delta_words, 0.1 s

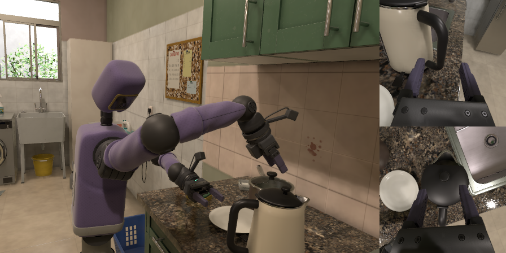R 235 204 708, 57 81 14, 23 0 -97, 48. L 80 336 772, 61 17 -77, -78 0 -62, 52. Camera 494, 1 16 99, 100 -4 0

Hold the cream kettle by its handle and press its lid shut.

R left 12 up 19 near 4 tipaway 0 L left 6 up 1 away 7 tipaway 0
